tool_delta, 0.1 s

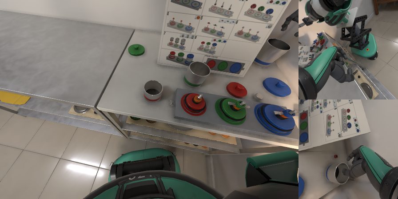R 572 186 434, 18 97 16, -63 -1 78, 19, tips 15 22 124, 15 69 125, 6 43 74, -10 40 66, -21 39 60. L -427 240 142, 1 100 1, -88 0 47, 21, tips 16 -22 106, 17 -73 108, 6 -44 74, -9 -40 66, -21 -39 59. Base. Camera 351, 3 87 49, 100 -4 0

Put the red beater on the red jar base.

R478531514501498504501t500500500i500501500m500500500r500500500l500500500 L500500500500500500501t500501500i500500499m500500500l500500500 B500500500
